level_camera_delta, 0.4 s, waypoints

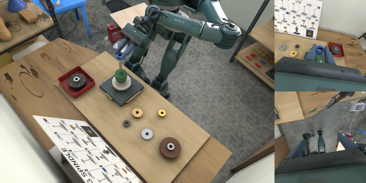R -196 596 977, 0 100 0, -75 0 66, 110. L -53 607 596, -63 50 -59, -69 0 73, 27. Base. Camera 857, 2 83 56, 100 -3 0

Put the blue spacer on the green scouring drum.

R500500500 L500510500500500500492 B500500500
